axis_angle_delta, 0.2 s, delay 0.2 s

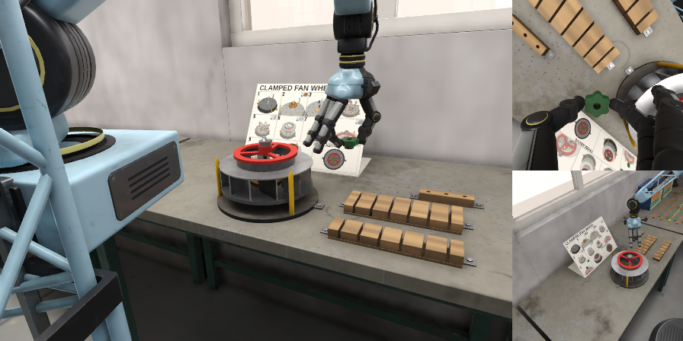R 627 -334 163, 2 0 -100, -53 85 -1, 41, tips 0 -34 175, 30 100 175, 0 30 178, -30 102 174. Base. Camera -235 -378 400, 88 31 -35, 31 -95 -6

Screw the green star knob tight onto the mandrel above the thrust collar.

position: -2.8 10.5 4.0; rotation: 0.00 0.01 1.00 36.5; gripper: 2.6; thumb: 0.0 1.5 -0.4; index: 0.0 0.0 0.0; middle: 0.0 -2.1 -0.7; ring: 0.0 0.7 -0.4
base: 0.0 0.0 0.0
